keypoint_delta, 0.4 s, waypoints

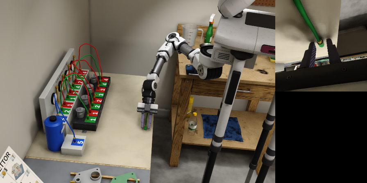R 101 1070 1291, -7 73 -68, 99 0 -11, 26. Base. Camera 1087, 3 55 84, 100 -5 0

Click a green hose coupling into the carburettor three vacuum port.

R499501498525502500474502505 B500500500
